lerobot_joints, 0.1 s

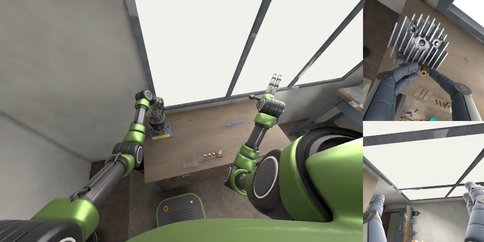R joints 41 10 121 1 -81 0, 547 -615 535, 77 -64 0, 0 0 100, 126, tips 0 -87 139, 12 86 140, -12 85 140. L joints -14 39 57 32 -71 123, 707 14 276, 2 0 -100, 40 -91 0, 20, tips 0 19 146, 12 -18 146, -12 -18 146. Torso joints 834. Base. Camera 105 -17 1029, 56 -12 -82, -22 -98 0
{"right_j1.pos": 40.5, "right_j2.pos": 9.6, "right_j3.pos": 121.1, "right_j4.pos": 0.5, "right_j5.pos": -80.5, "right_j6.pos": -0.5, "right_grip.pos": 100, "right_thumb_x.pos": 0.0, "right_thumb_y.pos": -86.9, "right_thumb_z.pos": 138.9, "right_index_x.pos": 11.5, "right_index_y.pos": 85.6, "right_index_z.pos": 139.6, "right_middle_x.pos": -11.5, "right_middle_y.pos": 85.4, "right_middle_z.pos": 139.9, "left_j1.pos": -13.6, "left_j2.pos": 38.7, "left_j3.pos": 56.6, "left_j4.pos": 32.3, "left_j5.pos": -70.6, "left_j6.pos": 122.8, "left_grip.pos": 16, "left_thumb_x.pos": 0.0, "left_thumb_y.pos": 19.3, "left_thumb_z.pos": 145.6, "left_index_x.pos": 11.5, "left_index_y.pos": -18.4, "left_index_z.pos": 146.5, "left_middle_x.pos": -11.5, "left_middle_y.pos": -17.6, "left_middle_z.pos": 146.2, "t1.pos": 833.8, "forward.pos": 0.0, "left.pos": 0.0, "turn_left.pos": 0.0}

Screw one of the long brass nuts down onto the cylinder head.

{"right_j1.pos": 40.5, "right_j2.pos": 9.6, "right_j3.pos": 121.0, "right_j4.pos": 0.5, "right_j5.pos": -80.5, "right_j6.pos": -0.4, "right_grip.pos": 100, "right_thumb_x.pos": 0.0, "right_thumb_y.pos": -86.8, "right_thumb_z.pos": 139.0, "right_index_x.pos": 11.5, "right_index_y.pos": 86.6, "right_index_z.pos": 138.8, "right_middle_x.pos": -11.5, "right_middle_y.pos": 85.5, "right_middle_z.pos": 139.3, "left_j1.pos": -16.1, "left_j2.pos": 35.4, "left_j3.pos": 62.3, "left_j4.pos": 15.7, "left_j5.pos": -60.6, "left_j6.pos": 155.2, "left_grip.pos": 16, "left_thumb_x.pos": 0.0, "left_thumb_y.pos": 19.2, "left_thumb_z.pos": 145.6, "left_index_x.pos": 11.5, "left_index_y.pos": -18.6, "left_index_z.pos": 146.5, "left_middle_x.pos": -11.5, "left_middle_y.pos": -17.5, "left_middle_z.pos": 146.3, "t1.pos": 833.8, "forward.pos": 0.0, "left.pos": 0.1, "turn_left.pos": 0.0}
